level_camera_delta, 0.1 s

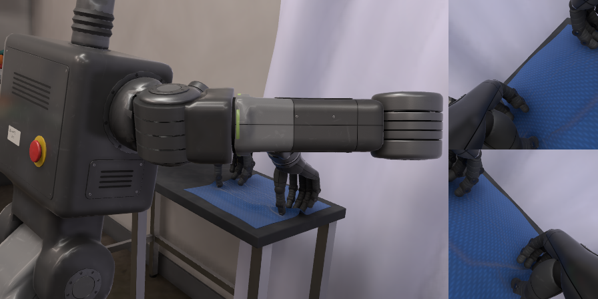R 166 430 1063, 0 100 0, 60 0 80, 24, tips 15 27 124, 21 66 125, 4 66 125, -13 66 122, -28 69 109. L 48 430 1206, 1 100 0, -88 1 -48, 49, tips 15 -15 125, 21 -69 126, 4 -88 125, -13 -69 122, -28 -71 109. Base. Camera 445, 2 28 96, 100 -7 0

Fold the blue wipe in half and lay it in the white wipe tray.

R500501500500500500501t501500500i500501500m500500500r500500500l500500500 L500503500500500500483t501486497i500507498m500506499r500497500l500497500 B500500500
